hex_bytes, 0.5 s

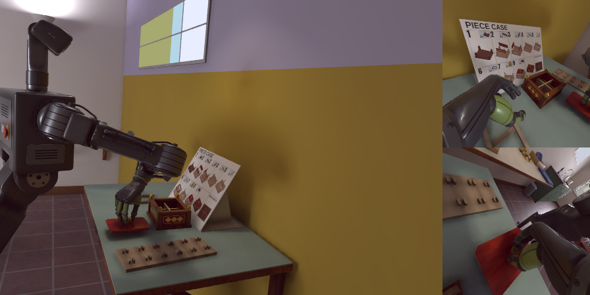R -297 481 1180, -6 100 3, -49 0 -87, 15, tips 16 29 125, 21 61 126, 3 57 125, -10 40 66, -21 39 59. L -308 397 1522, 11 70 -71, -99 3 -13, 34, tips 15 -22 125, 23 -71 126, 6 -71 126, -10 -40 66, -22 -39 60. Base. Camera 535, 1 15 99, 100 -10 0

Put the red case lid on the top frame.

6BD62058B8607F1CF5FDB800800800800800800800800800800800800800800800800800800800800800A51800800800800800800800800800800800800800800800800800800
